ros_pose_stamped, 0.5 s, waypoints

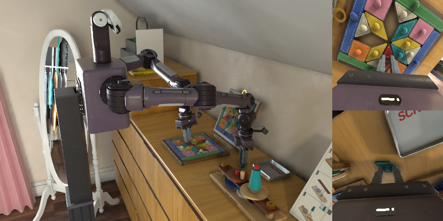R 629 -224 1058, 0 0 -100, -30 -95 0, 28. L 471 45 1068, 5 -14 -99, -92 -40 1, 13. Base. Camera -130 -1228 1759, 33 88 -35, 93 -36 -2
right_pose: {position: {x: 0.6293, y: -0.2244, z: 1.0579}, orientation: {x: -0.988, y: 0.152, z: 0.001, w: 0.002}}
right_gripper: {position: 0.0283}
left_pose: {position: {x: 0.4709, y: 0.0451, z: 1.0683}, orientation: {x: 0.833, y: -0.548, z: 0.058, w: 0.045}}
left_gripper: {position: 0.0130}
base: {forward: 0.0000, left: 0.0000, turn_left: 0.000}

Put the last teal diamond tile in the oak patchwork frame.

right_pose: {position: {x: 0.6293, y: -0.2244, z: 1.0559}, orientation: {x: -0.988, y: 0.157, z: 0.001, w: 0.002}}
left_pose: {position: {x: 0.4709, y: 0.0451, z: 1.0663}, orientation: {x: 0.833, y: -0.548, z: 0.059, w: 0.046}}
left_gripper: {position: 0.0000}
